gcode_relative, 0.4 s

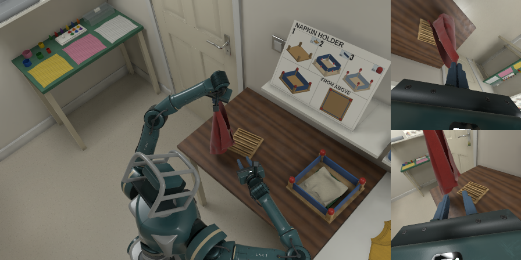R 450 -20 981, 43 85 -29, 89 -45 1, 31. L 491 168 1219, 13 36 -92, -45 85 27, 2. Base. Camera -168 -658 2369, 33 53 -78, 73 -67 -14

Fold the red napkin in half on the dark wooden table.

T1 G91 G1 X11.1 Y16.8 Z-3.3 A0.7 B-0.1 C-0.4 S27.9
T2 G91 G1 X0.0 Y0.0 Z0.0 A0.0 B0.0 C0.0 S5.4
